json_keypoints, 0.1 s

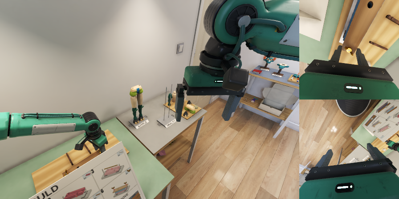R 401 -140 1247, 0 0 -100, 0 100 0, 110. L 596 248 838, 1 0 -100, 57 82 0, 46. Base. Camera 144 -2 1475, 82 -2 -57, -3 -100 0
{"right": {"points": [400.9, -139.9, 1366.7, 400.5, -205.0, 1246.7, 400.7, -75.0, 1246.7]}, "left": {"points": [595.4, 248.1, 958.0, 615.0, 274.7, 838.0, 577.5, 220.4, 838.0]}, "base": [0.0, 0.0, 0.000]}

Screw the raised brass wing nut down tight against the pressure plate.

{"right": {"points": [400.6, -139.9, 1366.7, 400.4, -205.0, 1246.7, 400.5, -75.0, 1246.6]}, "left": {"points": [595.5, 247.7, 957.6, 598.8, 280.5, 837.6, 593.7, 214.7, 837.7]}}
